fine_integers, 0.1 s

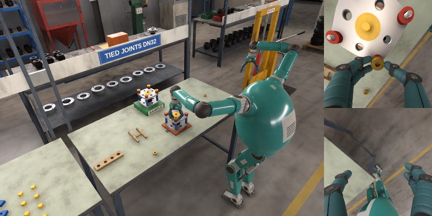R 367 -412 221, 0 0 -100, -66 -75 1, 121, tips 0 -70 145, 12 68 146, -12 68 147. L 375 484 140, 1 0 -100, -89 -46 0, 25, tips 0 22 145, 12 -21 147, -12 -19 146. Base. Camera -564 1326 1111, 65 -50 -57, -63 -77 -5
36656,-41192,22062,29368,-11027,-45,12083,0,-6975,14507,1152,6847,14637,-1151,6789,14651,37538,48366,13989,-26822,16292,-61,2510,0,2186,14499,1152,-2147,14668,-1152,-1923,14633,0,0,0

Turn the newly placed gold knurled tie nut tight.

36652,-41185,22069,29367,-11028,-45,12035,0,-6945,14516,1152,6775,14657,-1152,6759,14658,37583,48272,13995,-30065,9053,-123,2928,0,2298,14493,1151,-2330,14661,-1151,-2157,14643,5,-2,-1
